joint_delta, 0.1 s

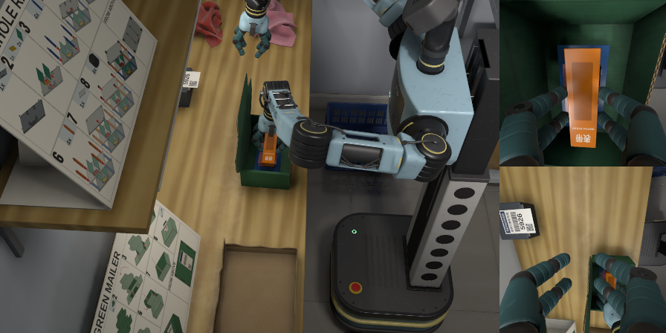R joints 123 44 -109 91 -73 89 46, 527 -220 1070, 13 -1 -99, -99 4 -13, 30, tips 19 -23 131, 19 23 131, -19 23 131, -19 -23 131. L joints 102 9 -114 90 97 -67 76, 457 -20 867, 8 0 -100, -100 4 -8, 34, tips 19 25 131, 19 -25 131, -19 -25 130, -19 26 131. Torso joints 660. Base. Camera 372 1148 2235, 8 -62 -78, -100 -9 -3

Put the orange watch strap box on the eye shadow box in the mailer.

R500501500500500500500499t500500500i500500500m500500500r500500500 L489496494496489511502485t500495499i500507498m500506498r500494499
